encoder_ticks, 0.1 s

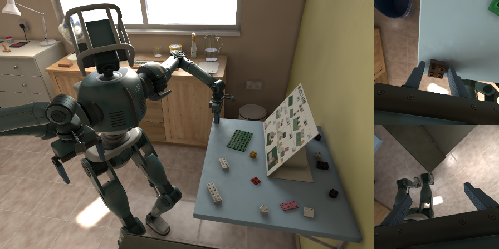R joints -4 116 34 125 -51 96 -133, 292 -297 323, 0 0 -100, 0 -100 0, 110. L joints 94 119 -114 118 -102 73 26, 200 521 22, -1 0 -100, 42 -91 0, 48. Torso joints 366. Base. Camera 906 -489 862, -56 59 -58, 75 66 -4
2008,3373,2431,3476,1462,3138,529,110,3116,3404,746,3392,891,2876,2347,48,366,0,0,2048

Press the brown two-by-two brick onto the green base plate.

2007,3373,2430,3476,1461,3138,529,110,3118,3405,746,3393,890,2877,2347,48,367,0,0,2048
